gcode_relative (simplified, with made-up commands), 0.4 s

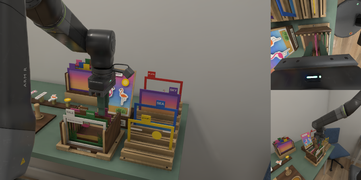R 498 -37 145, 0 0 -100, -100 4 0, 22. Camera -144 -274 518, 90 18 -40, 22 -97 4

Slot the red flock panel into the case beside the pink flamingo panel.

G91 G1 X25.4 Y-15.5 Z53.8
